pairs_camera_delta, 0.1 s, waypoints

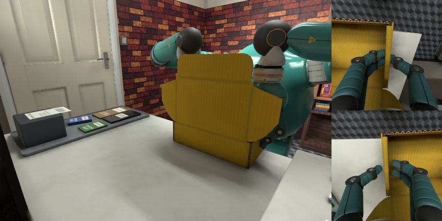R 71 29 579, 2 95 30, 75 19 -64, 20, tips 0 -19 145, 12 19 147, -12 18 146. L 226 75 447, 2 96 29, 74 18 -64, 3, tips 0 12 145, 12 -9 146, -12 -9 146. Base. Camera 252, -2 -96 -30

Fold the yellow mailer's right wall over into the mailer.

R: position x=-7 y=-32 z=-3 rotation rx=-2.7 ry=+0.9 rz=-2.6 grip=+1 thumb thumb_x=+0 thumb_y=-1 thumb_z=+0 index index_x=+0 index_y=+0 index_z=+0 middle middle_x=+0 middle_y=+1 middle_z=+0 | L: position x=+0 y=+0 z=+0 rotation rx=+0.0 ry=+0.5 rz=+0.0 grip=-3 thumb thumb_x=+0 thumb_y=-24 thumb_z=-13 index index_x=+0 index_y=+17 index_z=-8 middle middle_x=+0 middle_y=+19 middle_z=-9 | base forward=+0 left=+0 turn_left=+0.0
